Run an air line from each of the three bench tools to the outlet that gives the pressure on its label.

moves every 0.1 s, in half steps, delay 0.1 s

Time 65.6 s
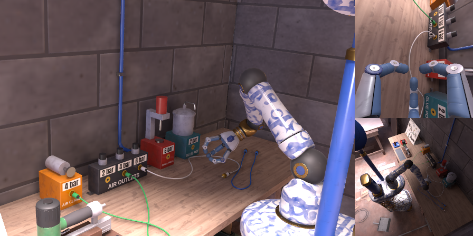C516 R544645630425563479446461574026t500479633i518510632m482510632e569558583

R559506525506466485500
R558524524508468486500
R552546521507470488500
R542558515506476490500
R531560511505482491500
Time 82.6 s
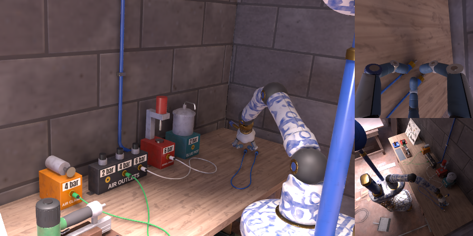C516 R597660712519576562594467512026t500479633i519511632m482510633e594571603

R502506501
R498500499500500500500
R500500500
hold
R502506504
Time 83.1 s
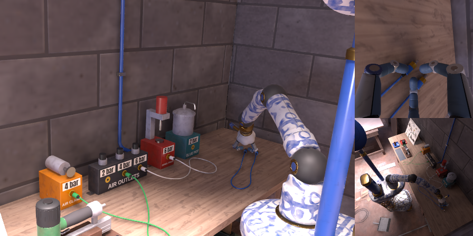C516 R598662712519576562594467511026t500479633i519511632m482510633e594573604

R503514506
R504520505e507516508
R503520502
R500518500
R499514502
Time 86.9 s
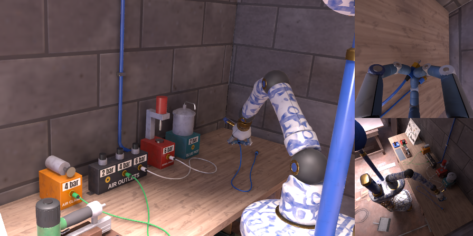C516 R583651700501573569587465535009t500484633i507504628m488509633e589556592

R458500453506464501500i496497498e469480473
R460500454503464502500t500510493i499499501m510487489e476484477
R461500456503464502500t500509493i502501503m509488490e486486480
R459502455506464501500t500511492i501500503m510487488e495490485
R456502456505464503500t500510492i502501503m509488489e499490490
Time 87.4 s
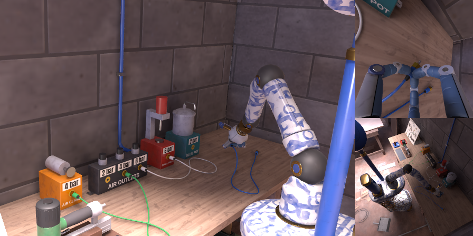C516 R573651689480569569573464558009t500484633i506503628m488508633e584552586

R450502455505464503500i500500502e500492493
R438508455505464503500t500511492i498499500m511487488
R428514456505466503500t500510493i499499501m510488490
R421516468504468505500t500509493m509488490
R419516483502472504500i500500501
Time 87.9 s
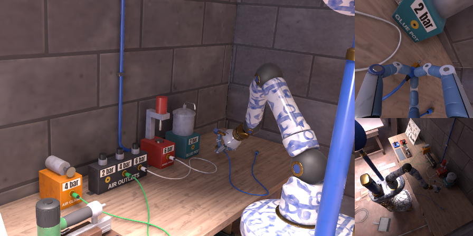C516 R557653677457565563552461576010t500484633i508504630m488508633e582551584

R432514507501480503500t500510493i498499500
R448510523501486503500i499500500
R464506526502492501500i498499499m510488489
R475506520502496501500t500511492i497498498m511488488e489520512
R485502510t500510493i499499500m509489490e490512506
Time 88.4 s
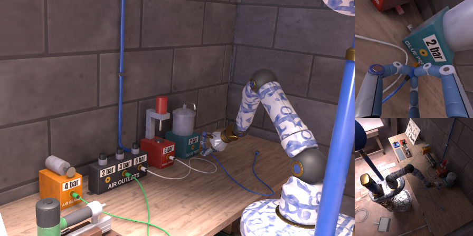C516 R541656678446563555539461583011t500484633i508505631m487508633e579557589

R495500504t500509493e496504502
Rt500510493i499500501e500502500
hold
hold
hold
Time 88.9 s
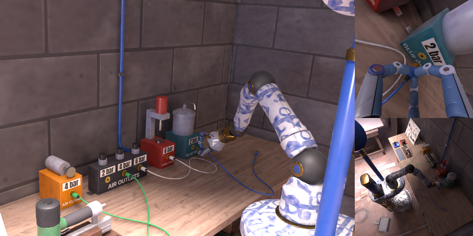C516 R539657680445562555539460583011t500484633i508505631m487508633e578559590

hold
hold
R500500500498498499500
R496500502496492495500
R492498507495488493500
R490498510497492494500
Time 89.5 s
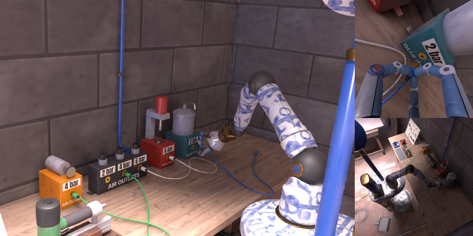C516 R538657680444565552535461585011t500484633i508505631m487508633e579559590

R490500510
R489500507
R491498508
R491498508
R492500507
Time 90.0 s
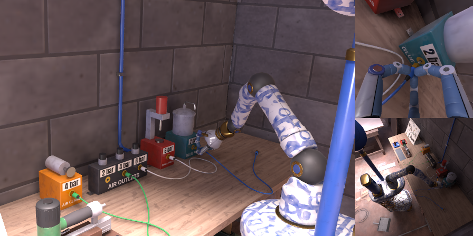C516 R535656682445566550532461586011t500484633i508505631m487508633e578561591

R492500507i499499499m510489490
R488500509i497497498m511488489
R487500511t500511492i496497497m512488488
R486500508t500512491i495496496m514487487
R490500506i495497497
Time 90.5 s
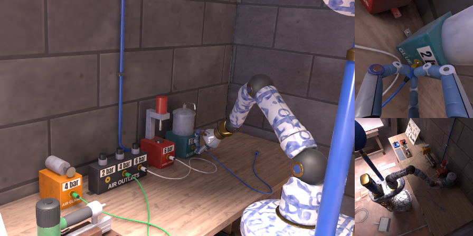C516 R534656684445566550532461586010t500484633i508504629m486507632e577562592

Ri496498499m513489488
Ri497498500
hold
hold
Ri498499501m514489488
Rt499514490m515488486
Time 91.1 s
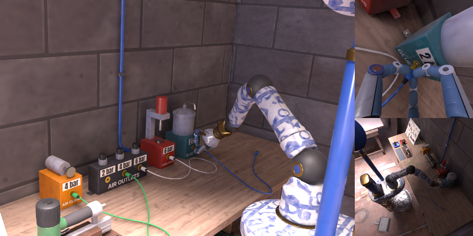C516 R533656685445566550532461586010t500484633i507503628m486506633e577562592

R493500505t499521484i489493493m523484476
Rt499526477i481489484m529482465
R491502504t499526476m529481464
R494502503t499526475i485492489
R495496504t499526474i495498503m529479461
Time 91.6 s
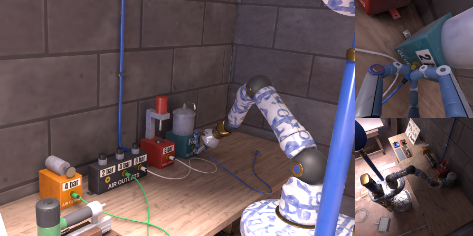C516 R532657685445567550532461586006t500485633i499498620m487508633e577563592

Rt499525474i508505517m528478460
Rt499525474i513508521m528477459
Rt499525473i514509522m528477457
R495494504t499525471i515510521m528477455
hold
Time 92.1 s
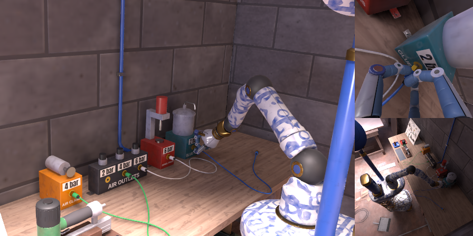C516 R533657685445567550532461587010t500486633i492495615m488509634e577563592

Rt499524471i512508519m527477454
Rt499524471
Rt499524470m526477455
R495494504t499519482i505503510m523482471
R499496502t500505497i501501503m506494495
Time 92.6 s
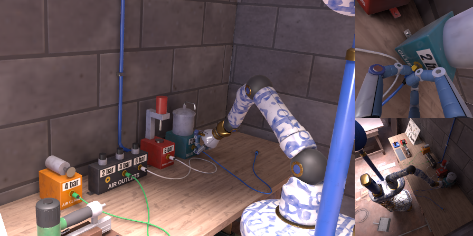C516 R533657685445567550532461587008t500486633i494496617m488509634e577563592

R503500499503498506500t500499500i501500500m499500500
R505504496512498516500t500498500i501501500m499501500
R506508494518498524500t500498500i502501501m498501500
R507508495523498527500t500497500i502502501m497501500
R508510498523498527500t500494500i511507507m494502499
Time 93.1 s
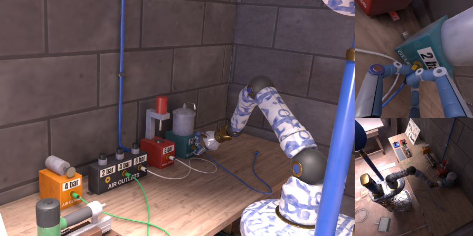C516 R533657684438558554535459584010t500484633i495497616m487511634e579564594

R507510500525500528500t500496500i519511513m493501499
R504508500524500530500t500499500i523514516m497499499
R502506501524498530500i524514516m501498499
R498504503522498526500t500506499i510506513m504497499
Rt500507500i504502503m505497500
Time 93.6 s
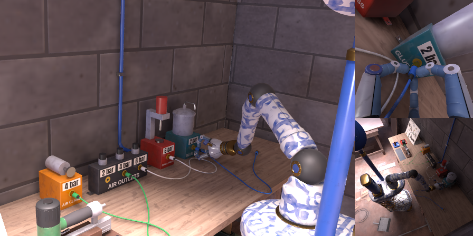C516 R534658684427528562545452575024t500480633i516509630m481511633e582573601

Rt500506500i499500499m504497500
R501498498502500501500t500500499m504497500
Rt500498499i500500499m505497499
Rm505497500
Rt500500499i498499499m502499499
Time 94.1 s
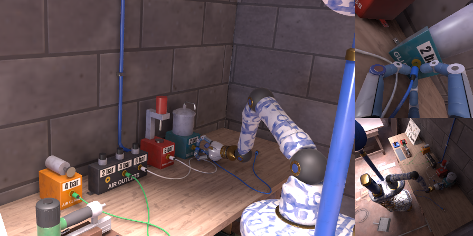C516 R534658684425520563548451573019t500484633i520512633m488507633e582577603

Rt500509495i488493493m510494492
Rt500513492i484490489m515492487
Rt500511493m513492488
R502498501t500512493i485491490m514492488
R502496501t500514490i482490486m517490485
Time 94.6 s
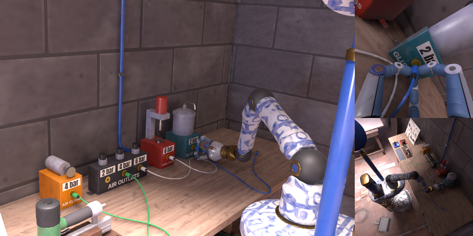C516 R534658684425520563548451573011t500487631i515509630m492505631e582577603

R499494502t500516489i480488484m519489483
R494494506t500518486i478487480m520488479
R490494510t500520484i475486476m523486475
R485494514t500522482i473485472m525485472
R477494519
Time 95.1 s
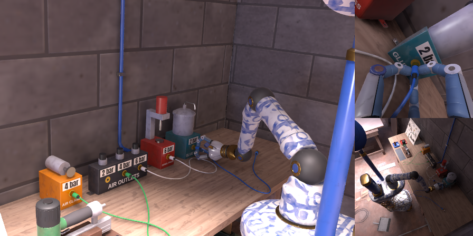C516 R534658684425520563547451573010t500487631i515509631m492505631e583576602

R473494523t500522481i473485473m526485470
R469496526i474485475
R470496524i475485478
R469494526e484512500
hold
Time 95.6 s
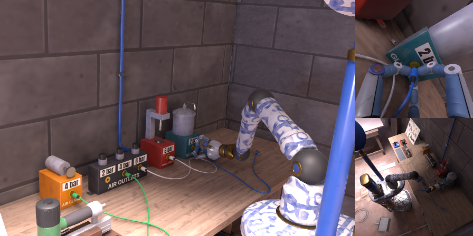C516 R532658686425521563547451573011t500486630i514508628m492504630e582578603

hold
R486494513
R493496508
R498498503
R502500501t500518487i480488483m521488479
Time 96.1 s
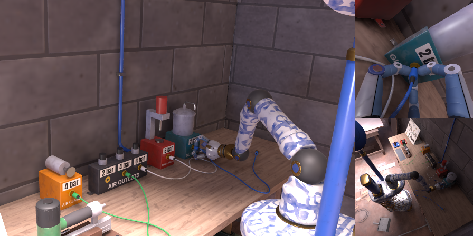C516 R531658686425520563548451573011t500486631i514509629m492504630e581578603

R502500501t500506496i492495495m509495494
R500500500t500499500i500500499m500499500
Rt500498500i501500500m499500500
Rt500498499i501501499m498501499
Rt500498499i502502500m498501499
Rt500496500i504503501m494504500
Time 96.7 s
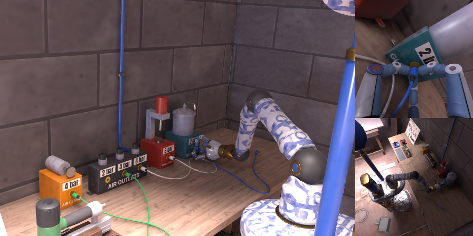C516 R532658686425520563548450573014t500483631i515509629m490505631e581578603

Rt500494501i504502502m491506501
Rt500496501i503501502
Ri501500502m495503501
R504498498t500501501i499499501m499501501
R518488489i499499501
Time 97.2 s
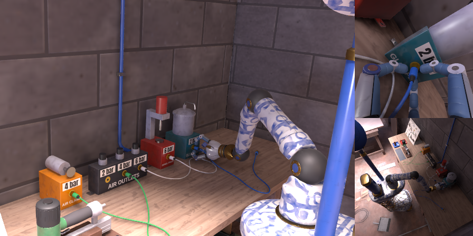C516 R532658686425520563548451573028t500478632i519511632m482510632e581578603

R533476482500502500500
R550454481501506503500
R561436487502508504500
R569426492503512502500
R572424495503516502500
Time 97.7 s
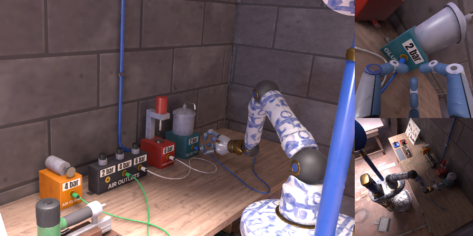C516 R545645682429518568553450569026t500479633i518510632m482511632e587565598

R574436504502522504500e518450469
R572456512504530505500
R561478519503536502500
R553494524502538501500
R550502525498538499500
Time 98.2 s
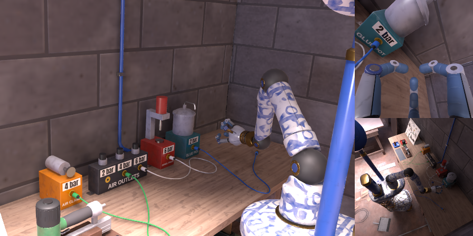C516 R562635685446515583568450553026t500479633i518510632m482511632e590557592

R549504524493538496500
R549502524489536496500
R548502525485534494500
R549502526482532494500
R549502526478532494500
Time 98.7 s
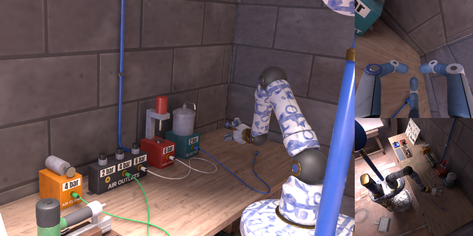C516 R576636692475524594580451534026t500479633i518510632m482511632e587554589

R549500526475530495500
R548500525474528497500
R549500526473528498500
R549500526470526499500
R551500527469524501500
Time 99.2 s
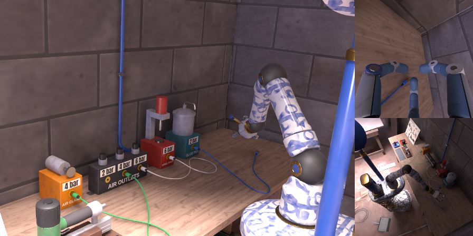C516 R590637699500545589587455523026t500479633i518510632m482511632e586551586

R551502527471524502500
R549516526470524504500
R549532524470522504500
R546556520475518504500
R539574516479514504500
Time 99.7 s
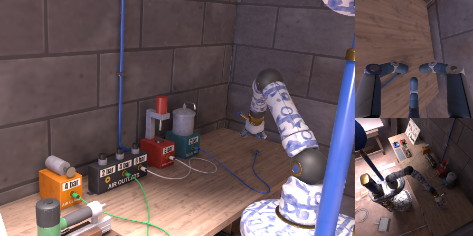C516 R604642705515567572592463515026t500479633i518510632m482511632e585556591

R530578513486512504500
R521568508489508503500
R516552505492506502500
R512538503
R508520502
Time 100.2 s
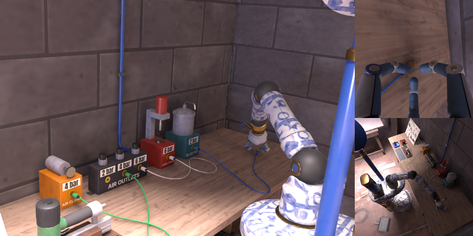C516 R611660708519576562594467512026t500479633i518510632m482511632e586569600

R503506499500500500500
hold
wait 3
R501508503
R500516507
R500522507
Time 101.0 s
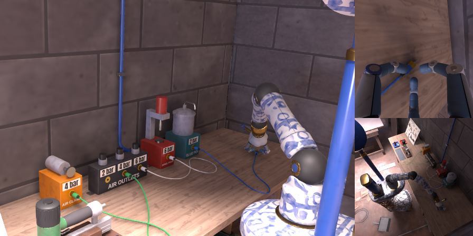C516 R611662708519576562594467511026t500479633i518510632m482511632e587571601

R501522503
R502518501
R502512501
R500510500
hold
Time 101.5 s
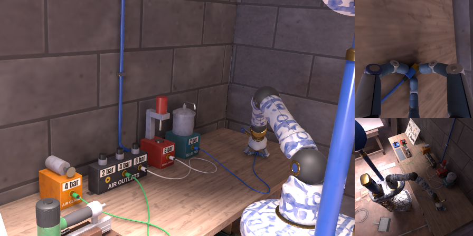C516 R611667709519576563594467511026t500479632i518510632m482511632e587575603

hold
R503510499t500504501i496498500m504497500
hold
Ri496498500
Rt500504500i496498500m504497500
Rt500499500i496498500m499499500
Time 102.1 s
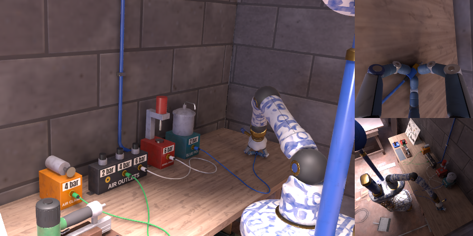C516 R611667709518576563594468511018t500484632i515508632m486509632e588575603

Ri496498500
R502508501t500501499i498499499m502498499
Rt500504498i496498497m505496497
R500506500
R503500499
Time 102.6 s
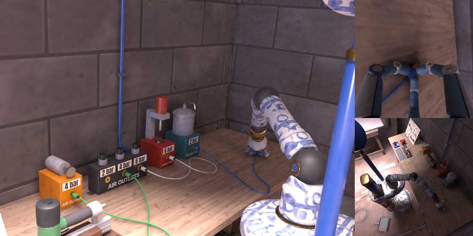C516 R611667709519576563594467511014t500484632i512507632m487509632e587575603

R503494499t500504498i496498498m505496497
R502484501i496498498m506495496
R500476500t500505497
R500472500t500506497i497498498m507494495
R500472500i497498498
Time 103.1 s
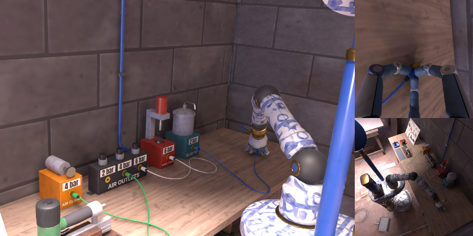C516 R612664709519576562594467511011t500485632i509505629m487509632e587573603

R500472500t500507496i497498498m508493493
R498478499
R498488499t500507495i497498499m509491492
hold
Ri498499501
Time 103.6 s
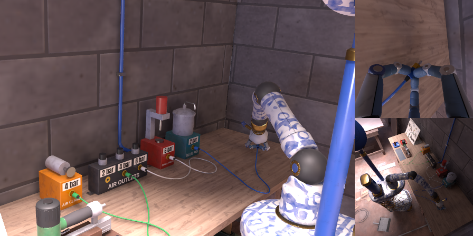C516 R611659709519576562594467511010t500485633i507504628m488509633e587570601

hold
R492492493500498500500
R479480481500492500500
R462470462503486499500
R446466446503482499500t500508495i499500501m508490492
